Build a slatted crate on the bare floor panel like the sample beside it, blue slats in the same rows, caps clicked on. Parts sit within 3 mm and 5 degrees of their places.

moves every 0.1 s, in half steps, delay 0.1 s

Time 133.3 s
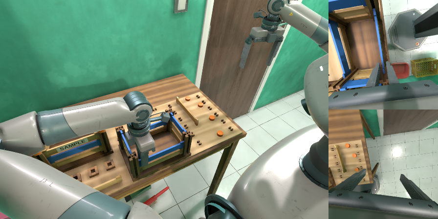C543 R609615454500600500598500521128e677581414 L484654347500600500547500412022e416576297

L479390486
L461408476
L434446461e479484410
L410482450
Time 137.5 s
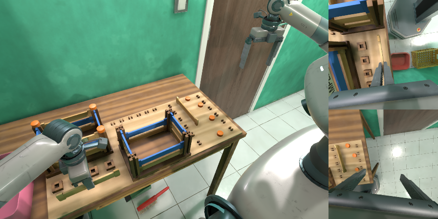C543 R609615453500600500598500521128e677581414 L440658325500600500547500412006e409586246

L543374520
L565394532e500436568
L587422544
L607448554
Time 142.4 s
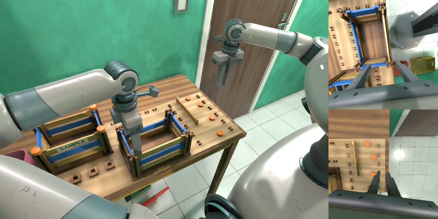C543 R569638443501600500594499535022e653584427 L473633349501600500547500412090e416564289

R378570463501488501500 L354472458
R377570461501488501500 L356472459
R381568463501488501500 L356472459
R385566464499488501500 L356472459
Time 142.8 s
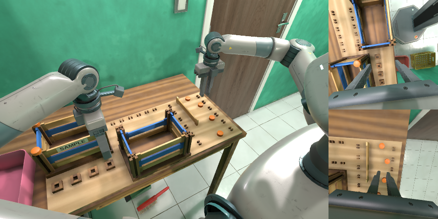C543 R550649438500600500591499541022e636588432 L450629344501600500547499412090e411569270

R401560469499488501500 L357472458e497516421
R419550474e418522502 L357472458e500514432
R447534481501494501500 L359472459e502508443
R469520487 L363472461
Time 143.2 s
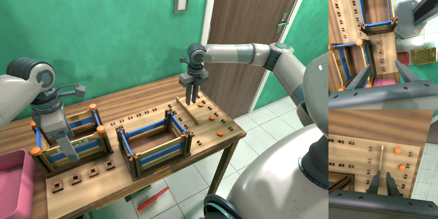C543 R534659434501600500589500546022e620593434 L427625338501600500547499412090e410572257

L378478466
L401484472
L433490480
L462494489
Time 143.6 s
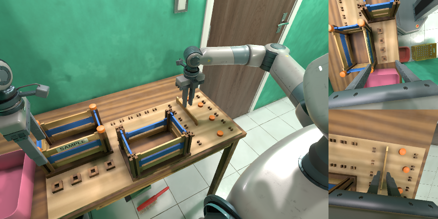C543 R531661433500600500588500547022e616594434 L408622333501600500547499412090e410574251

L483496494
R503498500
hold
hold
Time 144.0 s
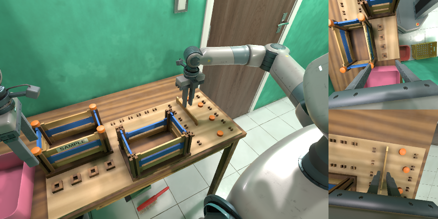C543 R531661433500600500588500547022e616594434 L404622332500600500547500412090e410574250

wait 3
R504498502 L506496503
hold
L507496502
hold
hold
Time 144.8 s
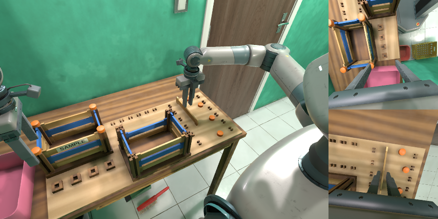C543 R531661433500600500588500547022e617594434 L405621333500600500547500412090e410574250

hold
R503508500
R503520500
R503542500
R501558501
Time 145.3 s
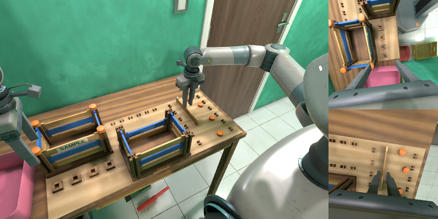C543 R531662433500600500588500547022e617594434 L405621333500600500547500412090e410574250

R503558500
R503548500500498500500
R501530499
R501516499
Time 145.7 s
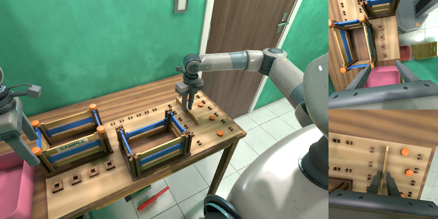C543 R531670433500600500588500547022e617599434 L405621333500600500547500412090e410574250

hold
hold
hold
R501500499500500500477
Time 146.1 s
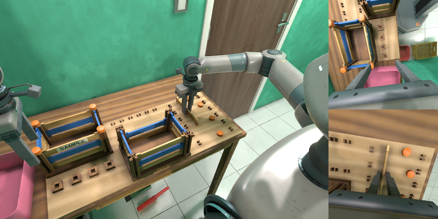C543 R531672433500600500588500548022e616600434 L405621333500600500547500412090e410574250

hold
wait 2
R503496500
R503492497499502501500
R496476493499506501500
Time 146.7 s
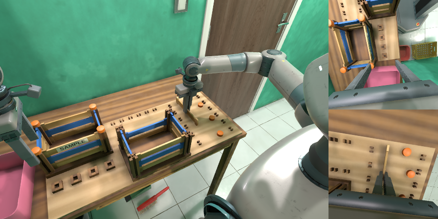C543 R531672433500600500588500548006e616600434 L405621333500600500547500412090e410574250

R489452485500514500500
R477422475500524500500
R466394463500534500500
R458376454500542500500
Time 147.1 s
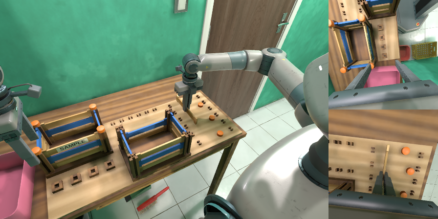C543 R530667432500600500591500543006e615598434 L405621333500600500547500412090e410574250

R452364449500546500500
R451366447500550500500e437420490
R451374444500550500500e437422488
R451394444500552500500
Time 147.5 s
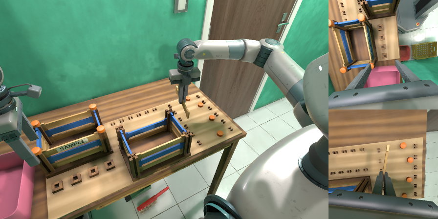C543 R522647425500600500598500520006e607587434 L405621333500600500547500412090e410574250

R450420443500552500500
R448448444500554500500 L503498500
R447472443500554500500
R446484444500554500500
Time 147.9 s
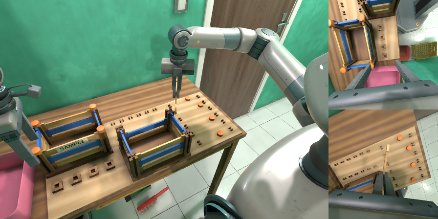C543 R514633416500600500600500492006e597578431 L405621333500600500547500412090e410574250

R446492441499554501500
R447494443500554503500
R447496443500554503500
R447496443501554501500
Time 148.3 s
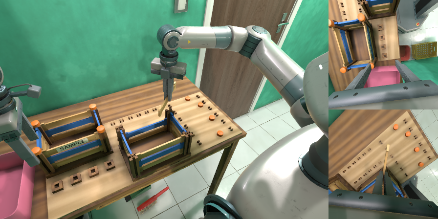C543 R505631408500600500593500464006e586575429 L405622333500600500547500412090e410574250

R447496443500554500500
R446496441500554500500
R447496443499554501500
R447496443500554503500
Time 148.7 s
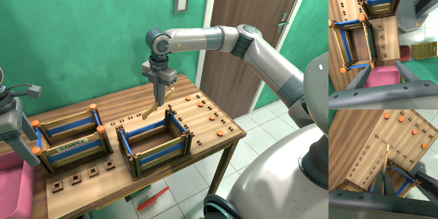C543 R496631399501600500579500438006e576573425 L405621333500600500547500412090e410574250

R448498444500552503500
R455504449500548500500
R463512458500538500500
R476518471500528500500
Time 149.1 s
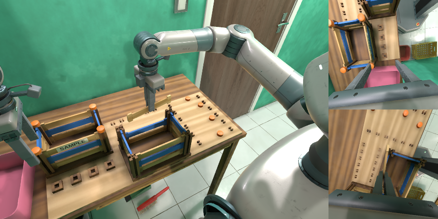C543 R487631391500600500558500419006e567572420 L405621333500600500547500412090e410574250

R487516482
R495512491
Re493500495
R501500499500502500500
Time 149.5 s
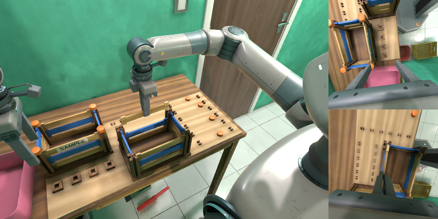C543 R484634387500600500548500412006e563572418 L405621333500600500547500412090e410574250

hold
hold
hold
R504502502
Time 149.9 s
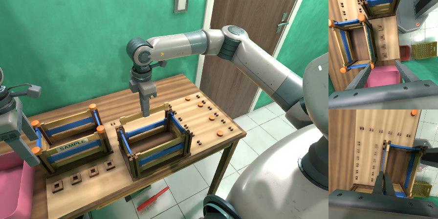C543 R483634387500600500547500412006e562572418 L405621333500600500547500412090e410574250

R503506503
R501512501
R501518501
R503522500
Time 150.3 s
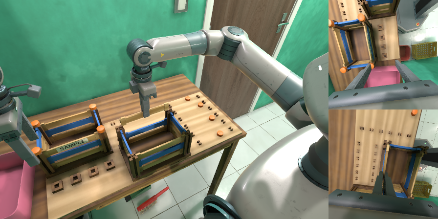C543 R483635388500600500547500412006e562572418 L405621333500600500547500412090e410574250

R503526500
R503534500
R501542499
R503548497
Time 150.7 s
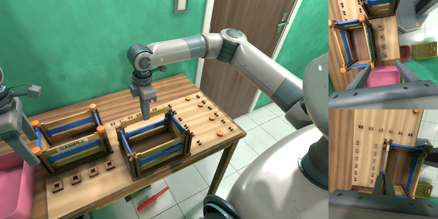C543 R483640388500600500547500412006e562575419 L405621333500600500547500412090e410574250

R503548497
R504536499
hold
hold
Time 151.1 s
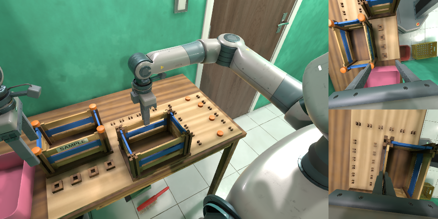C543 R483647387500600500547500412006e562579419 L405621333500600500547500412090e410574250

hold
hold
R501498499500502500516
hold
R501494499
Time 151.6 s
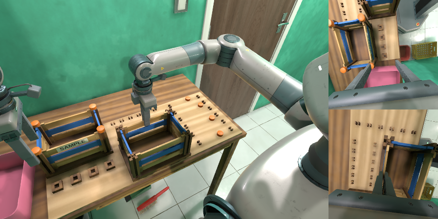C543 R483648387500600500547500412014e562580419 L405621333500600500547500412090e410574250

R503486500501500501521
R507468505
R517450512
R536438530500504500500
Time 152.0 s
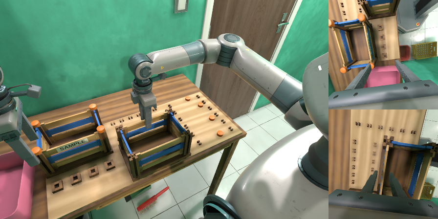C543 R483646388500600500547500412043e562579419 L405622333500600500547500412090e410574250

R556438549500506500500
R579450571500508500500
R597464587500510500500
R608478596500512500500
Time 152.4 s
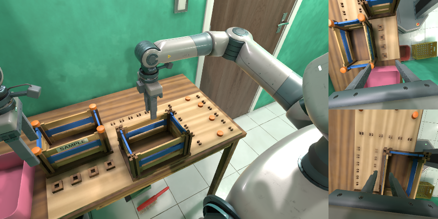C543 R490637394500600501545501411043e570574422 L405621333500600500547500412090e410574250

R612490601500512500500
R612508601499512499500e620514539
R609524598499512499500e618520533
R607544595499512499500
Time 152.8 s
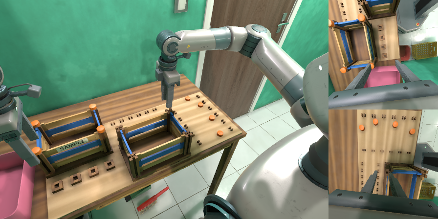C543 R507635409499600500539501408043e589574429 L405621333500600500547500412090e410574250

R604558592500510500500
R603568590500510500500
R603574590500510500500
R601574589501512499500
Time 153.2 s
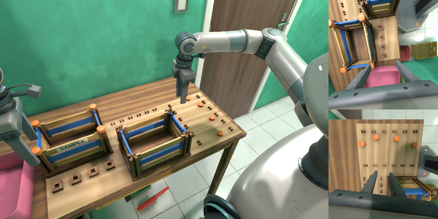C543 R523643423500600500534500406043e608580433 L405621333500600500547500412090e410574250

R601576589501512499500
R598576589501512499500e589540499
R596576586500510500500e588534495
R586566576500508500500e572532493 Le500498503
